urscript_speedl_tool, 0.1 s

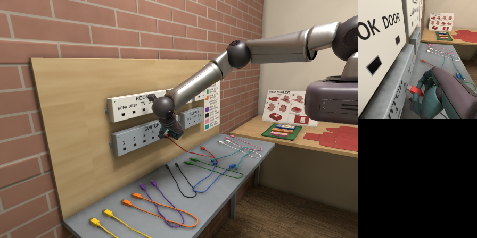R -70 296 868, -42 82 39, 73 5 68, 4, tips 19 33 107, 18 58 109, 6 45 62, -10 43 56, -22 42 51. Base. Camera 1278, -1 24 97, 100 4 0

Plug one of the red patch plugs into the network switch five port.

speedl(in_tool([0.000, 0.000, 0.000, 0.00, 0.00, 0.00]), a=5)
rq_move(255)
set_thumb([0.000, 0.000, 0.000])
set_index([0.000, 0.000, 0.000])
set_middle([0.000, 0.000, 0.000])
set_ring([0.000, 0.000, 0.000])
set_little([0.000, 0.000, 0.000])
set_base([0.000, 0.000, 0.00])
